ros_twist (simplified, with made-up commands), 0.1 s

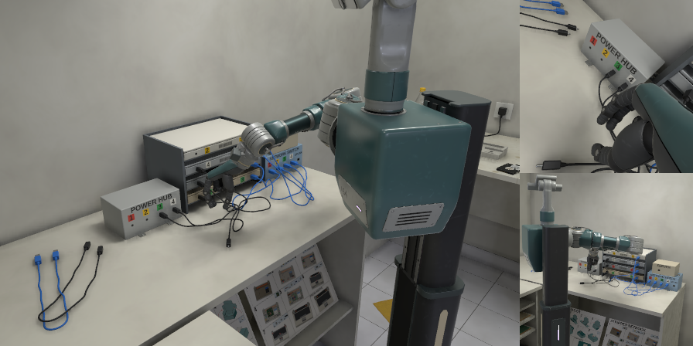R 333 -381 105, 9 14 -99, 84 -53 0, 25, tips 15 27 125, 24 66 126, 6 66 125, -10 40 66, -22 39 60. Base. Camera 408 691 639, -17 -91 -38, -98 18 -1

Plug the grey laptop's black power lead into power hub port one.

twist: {linear: {x: -0.049, y: 0.040, z: -0.053}, angular: {x: 0.00, y: 0.01, z: 0.97}}
gripper: {position: 0.025}
thumb: {thumb_x: 0.000, thumb_y: 0.000, thumb_z: 0.000}
index: {index_x: 0.000, index_y: 0.000, index_z: 0.000}
middle: {middle_x: 0.000, middle_y: 0.000, middle_z: 0.000}
ring: {ring_x: 0.000, ring_y: 0.000, ring_z: 0.000}
little: {little_x: 0.000, little_y: 0.000, little_z: 0.000}
cmd_vel: {linear: {x: 0.000, y: 0.000}, angular: {z: 0.00}}
